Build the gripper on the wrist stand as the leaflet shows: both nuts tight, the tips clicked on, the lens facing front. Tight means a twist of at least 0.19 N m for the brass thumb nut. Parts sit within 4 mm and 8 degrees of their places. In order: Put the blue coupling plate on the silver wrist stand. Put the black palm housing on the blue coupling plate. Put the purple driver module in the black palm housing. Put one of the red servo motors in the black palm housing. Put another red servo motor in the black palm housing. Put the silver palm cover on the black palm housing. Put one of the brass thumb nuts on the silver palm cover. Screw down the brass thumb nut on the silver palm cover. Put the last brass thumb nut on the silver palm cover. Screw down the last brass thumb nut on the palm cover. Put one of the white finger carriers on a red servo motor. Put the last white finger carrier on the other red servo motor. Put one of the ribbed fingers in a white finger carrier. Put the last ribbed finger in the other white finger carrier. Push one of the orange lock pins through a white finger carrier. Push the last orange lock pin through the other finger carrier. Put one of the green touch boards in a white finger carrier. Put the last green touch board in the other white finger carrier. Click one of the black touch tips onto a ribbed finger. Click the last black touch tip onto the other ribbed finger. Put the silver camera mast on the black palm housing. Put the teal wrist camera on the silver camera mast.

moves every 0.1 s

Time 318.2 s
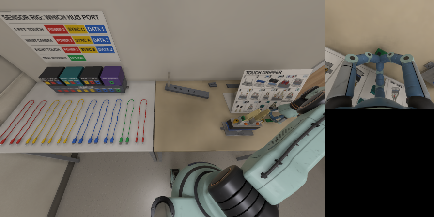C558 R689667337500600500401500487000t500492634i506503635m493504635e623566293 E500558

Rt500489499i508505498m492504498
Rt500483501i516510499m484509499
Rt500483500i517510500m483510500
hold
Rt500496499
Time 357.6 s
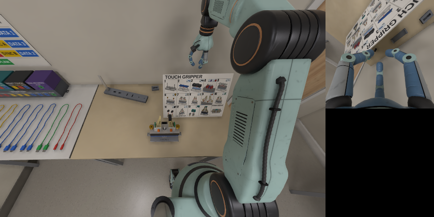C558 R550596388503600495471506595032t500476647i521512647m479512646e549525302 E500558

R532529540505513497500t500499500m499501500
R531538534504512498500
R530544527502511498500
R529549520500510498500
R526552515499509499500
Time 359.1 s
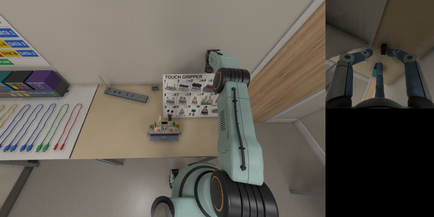C558 R582662400508598481512518598036t500473647i522513647m478513647e564575330 E500558

R500500500
hold
hold
R500500501503500504500
R500500501506499507500
R500499501506499508500
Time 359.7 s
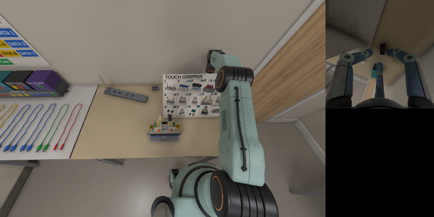C558 R582662401503599485510514598036t500473647i522513647m478513647e566572329 E500558

R499499501505499508500
hold
R500500501502500501500
hold
hold
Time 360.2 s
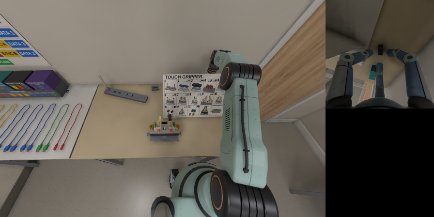C558 R581662401497599490509510599036t500473647i522513647m478513647e568568328 E500558

R500507500
R500515500500501501500
R500518500
R500515500
R500509500
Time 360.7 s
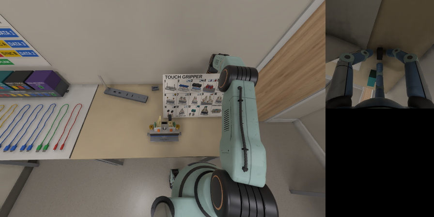C558 R581668401496599490510510599036t500473647i522513647m478513647e568572329 E500558

hold
R500500500
Rt500505500i495497500m504498500
hold
Rt500505500i495497500m504498500
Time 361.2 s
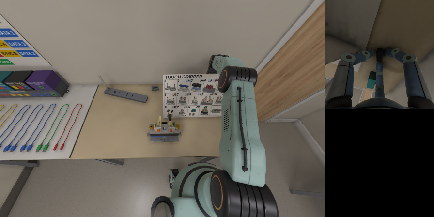C558 R581669401496599490509510599030t500477647i519512647m480512647e568573329 E500558

Rt500505500i495497499m504498500
Rt500505500i495497499m504498500
Rt500505500i495497500m504497500
Rt500505500i496497500m504497500
Rt500505500i496497500m504497500
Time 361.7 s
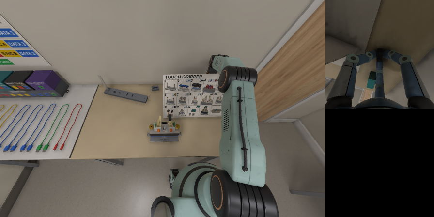C558 R581669401496599490509510599017t500484647i513508647m485508647e568572329 E500558

Rt500500499i500500499m505498500
Rt500499500m505498500
Rt500504498i496497498m503499498
Rt500510497i489493496m507496496
Rt500510496i488493495m508495494
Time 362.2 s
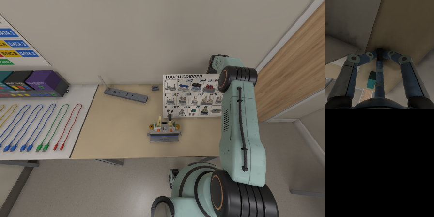C558 R581669401496599490509510599013t500485647i513508647m489506647e568573329 E500558

Rt500510496i487492493m511494494
R500498500i488491493
R500495500
R500492500
R500489500
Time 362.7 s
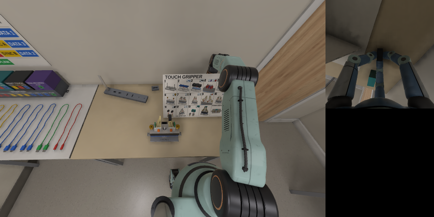C558 R581667401496599490509510599010t500486647i511508647m490506646e568571328 E500558

R500486500
R500485500
R500490500
Ri488491492m509496494
hold
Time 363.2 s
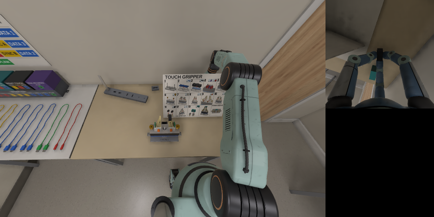C558 R581661401496599490509510599010t500486647i511508647m490506646e568568328 E500558

hold
R500486500500498500500
R500471500500495500500
R500457500500493500500t500510495m509496496
R500451500500492500500
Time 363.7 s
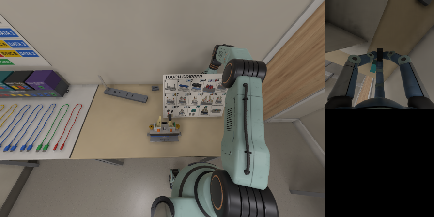C558 R581650401497599490503510599010t500486647i511508646m490506645e568562326 E500558

R500444500500491500500
R500441500499490500500t500511495i486489492m511495495
R500440500499490500500t500512494i485488490m512494493
R499439500500490500500t500513493i483488488m514494492
R499439499500490501500
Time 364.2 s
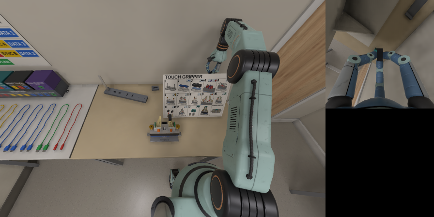C558 R581619401498600490485509598010t500487646i511508646m490506646e566553322 E500558

R497439497499489501500
R491445490499488500500i483487489m513494493
R481451481499487500500
R472464471499488500500t500511495i486488491m511495495
R465480464499489501500t500510495i487489491m509496495
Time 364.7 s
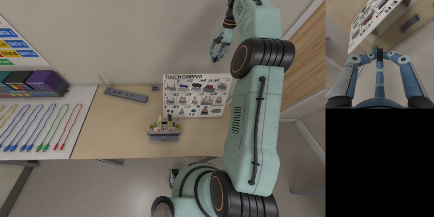C558 R574591394500599490464510593010t500487646i511508646m490506646e562540315 E500558

R461491460499489501500
R459496458500490500500t499511494i485488490m511496494
R458499456500490500500t499513494i484487489m512495494
R457500455499490501500t499513493i483487488m513494493
R458500456498490501500
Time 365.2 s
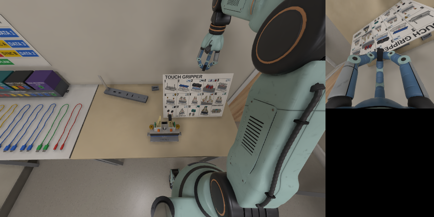C558 R552589371502599490446510584010t500487646i511508646m490506646e551516291 E500558

R458500457499490501500t499513493
R457500457499490501500
R458499457499490501500
R458499457498490501500
R457500457498490501500
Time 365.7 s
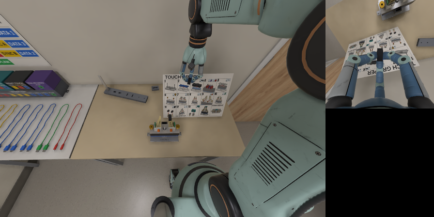C558 R528589347503599489431510572009t500487646i511508646m490506646e546506271 E500558

R457500458499491501500
R457500458499491501500
R457500457498490501500
R458500458498490501500
R460507460498489501500t499513493m512495493
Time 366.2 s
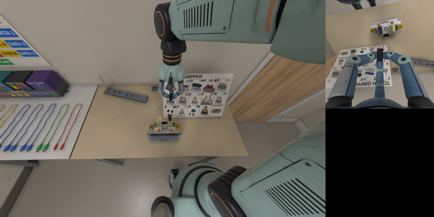C558 R506589323505599489419510558009t500487646i511508646m490506646e545503258 E500558

R465517465498489501500
R476528478499490501500
R489536491499492501500
R498534499499495501500t499513494m512496494
R500526501t499513493i482486487
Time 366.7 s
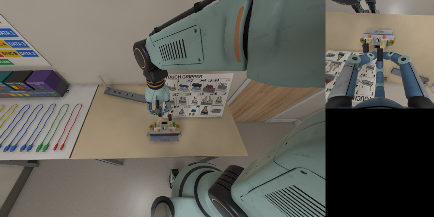C558 R495603312506599489411511543009t500487646i511508646m490506646e541503259 E500558

R500515500
R500506500t499511494i485487489m510497495
Rt499511494
Rt499511495
Rt499511495
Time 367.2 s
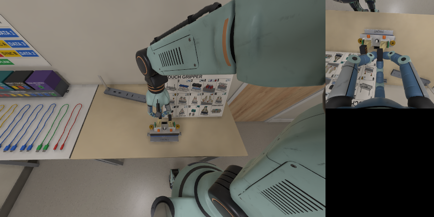C558 R495607313506599488410510543010t500487646i511508646m490506646e540504261 E500558

R500502500500501501500
R500504500500502501500
R500504500
R500503500
R500503500t499512494i484487489
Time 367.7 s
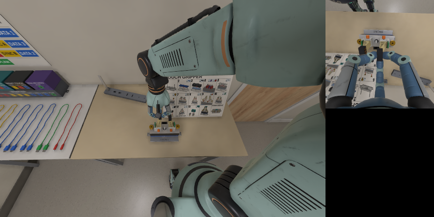C558 R495609312505599488411510545010t500486646i511508646m490506646e540504261 E500558

R500503500
R500503501
R500503500
R500503500
Rt499512494i483487488m510496495
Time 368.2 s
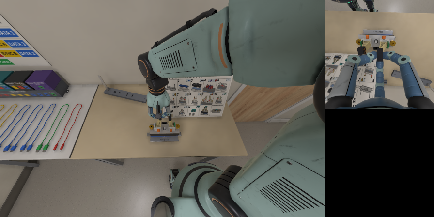C558 R495610313505599488411509545010t500486646i511508646m490506646e540504262 E500558

Rt499514493i482486486m511495494
Rt499514493
Rt499514493i482486487
R500504500t499514493m512496494
R500509500
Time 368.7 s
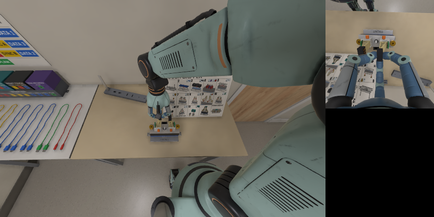C558 R495611313505599488411510545009t500486646i510508646m490506646e539504262 E500558

R500510500
R500509500t499514493
R500508500t499514493
Rt499514493m511496495
Rt499514493
Rt499514493
Rt499512494i485488490m509497496
Rt500505498i493495497m504499499
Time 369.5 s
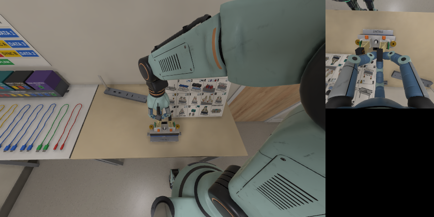C558 R495613313505599488411509545009t500486646i511508646m490505645e538505263 E500558

Rt500499500i501500500m499500500
Rt500497500i502501500m498501500
Rt500496500i504502500m496503500
Rt500494500i506502500m493504501
Rt500495500i506502500m493504501
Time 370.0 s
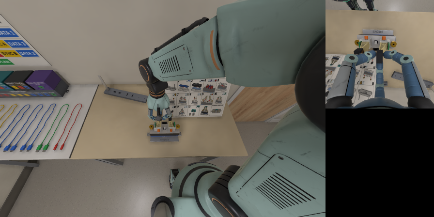C558 R495615313505599488411510545021t500480647i515510646m486508646e538505263 E500558

Rt500497500
hold
hold
hold
Ri500499501
R500499500
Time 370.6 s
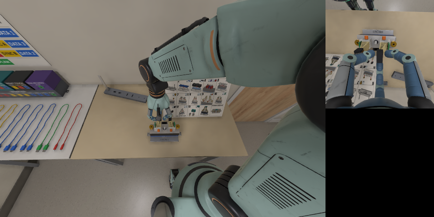C558 R495614313505599488411510545027t500478647i519511647m482510646e538505263 E500558

R500491500
R500480500
R500475500
R500476500
R500483500
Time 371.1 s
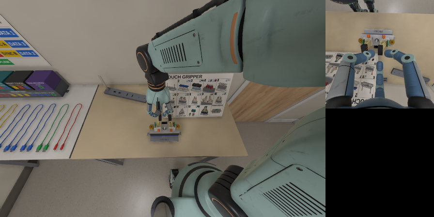C558 R495604313505599489411509545026t500478647i518510647m482510646e541504259 E500558

R500493500500500500500
hold
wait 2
B500501500
B500503500
B500506500
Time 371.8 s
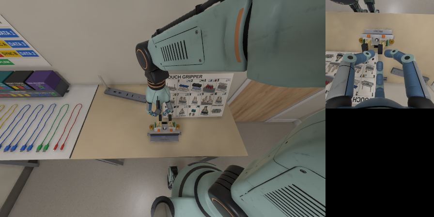C558 R495603313505599489411509545026t500478647i518510647m482510646e541503259 E500558

B500509500
B499512500
B499515500
B500517500
B500520500
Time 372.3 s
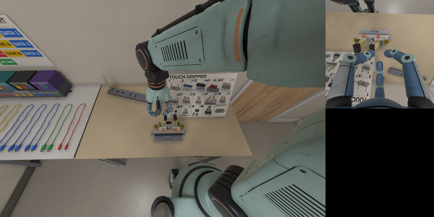C558 R495603313505599489411509545026t500478647i518510647m482510646e542503259 E500558

B499522500
B499525501
B499527501
B499529500
B499531500
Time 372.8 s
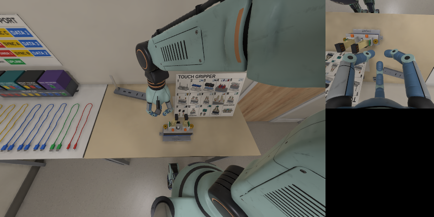C558 R495603313505599489411509545026t500478647i518510647m482510646e542503259 E500558

B499532500
B499534500
B499536500
B499537501
B499538501
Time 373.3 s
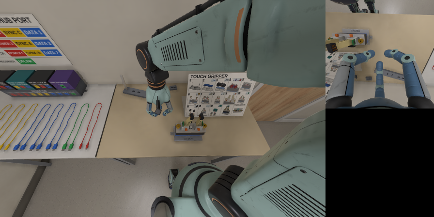C558 R495603313505599489411509545026t500478647i518510647m482510646e542503259 E500558

B499539500
B499539500
B499539500
B499540501
B499540501
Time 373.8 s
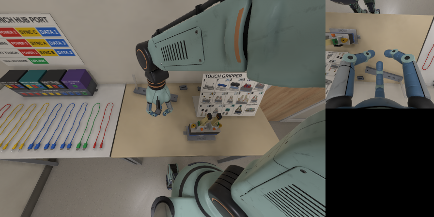C558 R495603313505599489411509545026t500478647i518510647m482510646e542503259 E500558

B498540500
B498539500
B499538500
B499537500
B499536500
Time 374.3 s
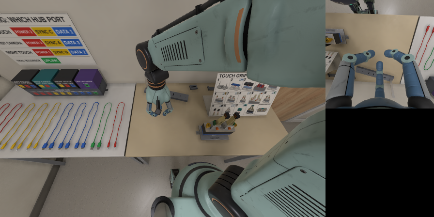C558 R495603313505599489411509545026t500478647i518510647m482510646e542503259 E500558

B499535501
B499534501
B499532500
B499530500
B499528500
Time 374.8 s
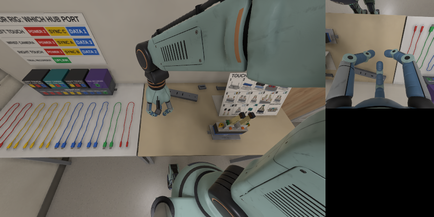C558 R496603313505599489411509545026t500478647i518510647m482510646e542503259 E500558

B499526500
B499524500
B500521501
B500519501
B500516500
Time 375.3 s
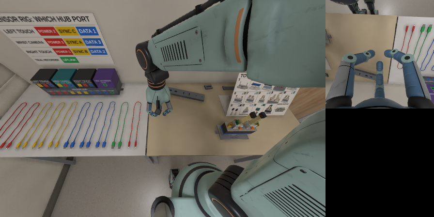C558 R495603313505599489411509545026t500478647i518510647m482510646e542503259 E500558

B499513500
B499511500
B500508500
B500505500
hold
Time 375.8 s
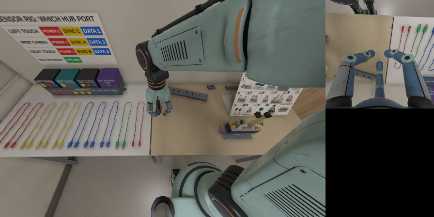C558 R496603313505599489411509545026t500478647i518510647m482510646e542503259 E500558

hold
hold
R502503512501501500500
R503506525502503500500
R504508537502504500500
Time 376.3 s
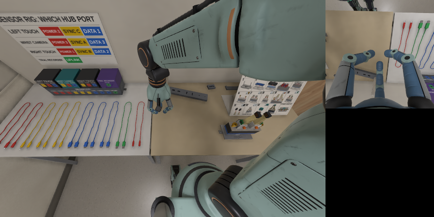C558 R496604318504599490412509547026t500478647i518510647m482510646e540504262 E500558

R505509545503504500500
R506511551504505500500
R507512554505506500500
R507513555505506500500
R506513555505505500500
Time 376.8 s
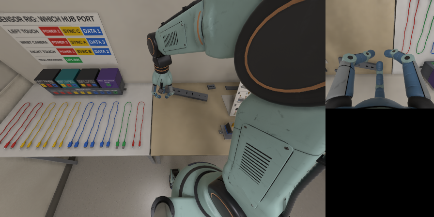C558 R499610345503600495417506555026t500478647i518510647m482510646e534511279 E500558

R506513556505505500500
R507512556505506500500
R507512556505506500500
R507512556506506500500
R507513555506505500500
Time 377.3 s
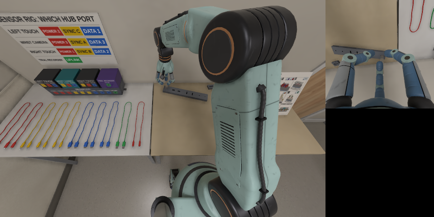C558 R503617376503600502423501564026t500478647i518510647m482510646e531525298 E500558

R506512554505505501500
R506511551505505501500
R505510545504505501500
R504508534504504500500
R503506525
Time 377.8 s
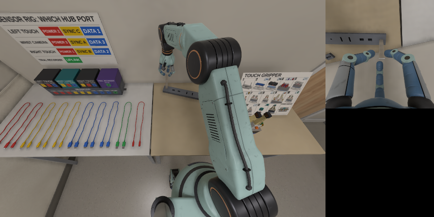C558 R506623401503600508429496571026t500478647i518510647m482510646e529543314 E500558

R501503513502501500500
R500501504
hold
hold
R499507502
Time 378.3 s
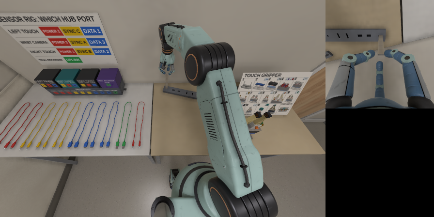C558 R506623404503599510430495571026t500478647i518510647m482510646e529546316 E500558

R498514504501499501500
R498517504
R499516502
R500515501
R500514500
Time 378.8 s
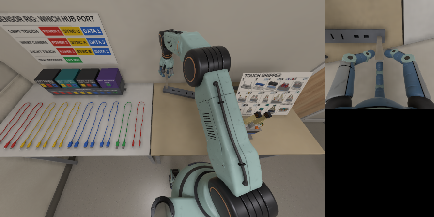C558 R506631406502599511429494570026t500478647i518510647m482510646e529549318 E500558

R500509500
hold
hold
Rt500505500i495497500m504498500
hold
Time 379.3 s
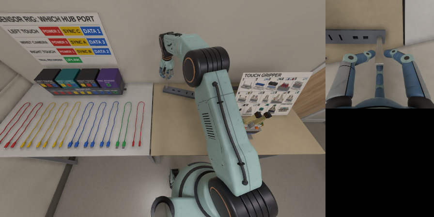C558 R506634406502599511429494570022t500481647i516509647m483510647e529550318 E500558

Rt500505500i495497499m504498500
Rt500505500i494497499m504498500
Rt500505500m504498500
Rt500505500i496498500m504497500
Rt500505500i496498500m504497500
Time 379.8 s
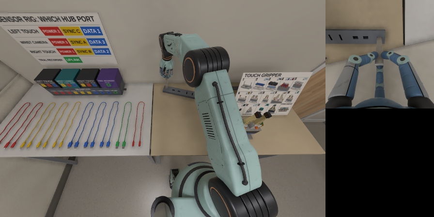C558 R506634406502599511429494570009t500488647i510506647m488507647e529550318 E500558

Rt500503500i500501500m500500499
Rt500508496i489494494m512494493
Rt500515490i479488485m522488484
Rt500520486i473485478m530483477
Rt500518488i476488480m528483478
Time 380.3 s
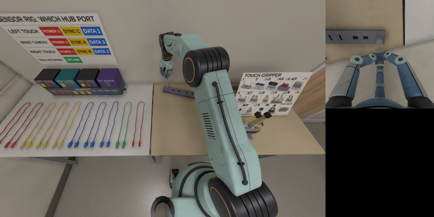C558 R506634406502599511429494570001t500493645i506501644m490507646e529550318 E500558

Rt500519488
Ri476489481m527483479
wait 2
R500498500
R500495500
R500491500
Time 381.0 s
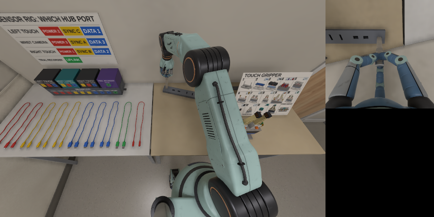C558 R506632406502599511429494571001t500493645i506501644m490507646e529550318 E500558

R500488500
R500486500m526483480
R500485500
R500489500
R500496500
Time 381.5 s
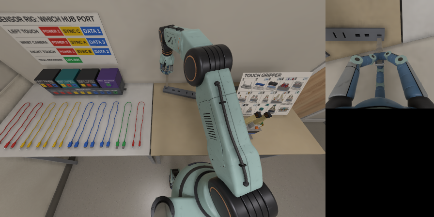C558 R505626406502599511429494570001t500493645i506501644m491507646e529548317 E500558

hold
hold
R511498492499508500500
R524495483499517501500
R535492475499525503500
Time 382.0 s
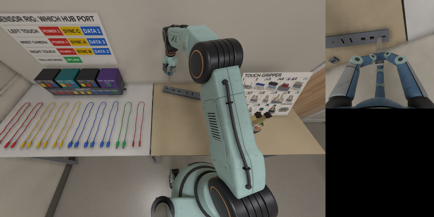C558 R512625401502600510442494582001t500493645i506501644m491507646e532543314 E500558

R543491470498531503500
R547491467498534503500
R549490465498536502500
R550490464497537502500
R551490465497537502500
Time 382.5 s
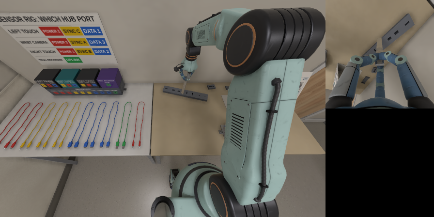C558 R539620382501600505505495600001t500493645i506501644m491507646e545525301 E500558

R552490465497538501500
R551490464497538501500
R550490464497537500500
R550489465497537500500
R551490465497537500500
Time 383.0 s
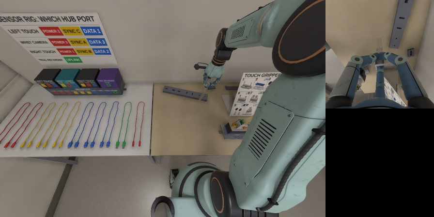C558 R566615363501600500569499573001t500493645i506501644m491507646e556514287 E500558

R551490465497537499500
R550490466497537499500
R550490466497537498500
R551490465496537498500
R551490465496536498500
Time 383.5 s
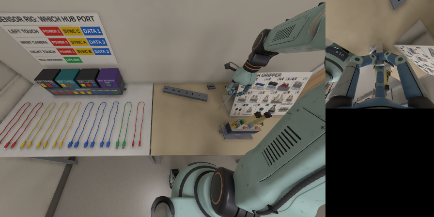C558 R594610344500600495599500511001t500493645i506500644m491507646e563509276 E500558

R552490465497537497500
R549491466497536496500
R545491469497533496500
R539493474497528497500
R527502483498519498500
